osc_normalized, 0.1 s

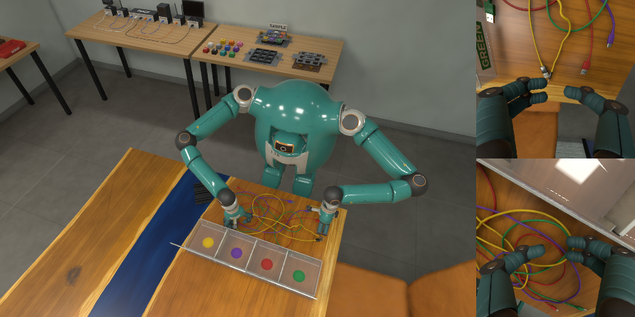R 432 -114 779, -10 17 -98, 50 -85 -20, 28, tips 0 -23 130, 12 22 130, -12 22 130. L 350 235 839, 1 0 -100, -100 -6 -1, 22, tips 0 20 130, 12 -19 131, -12 -19 130. Base. Camera 1056 182 2017, -60 -28 -75, -37 93 -4

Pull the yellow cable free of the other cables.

[0.000, 0.000, 0.000, 0.000, 0.000, 0.000, 0.56, 0.000, 0.000, 0.000, 0.000, 0.000, 0.000, 0.000, 0.000, 0.000, -0.006, -0.044, 0.062, 0.000, 0.000, 0.000, 0.65, 0.000, 0.000, 0.000, 0.000, 0.000, 0.000, 0.000, 0.000, 0.000, 0.000, 0.000, 0.000]
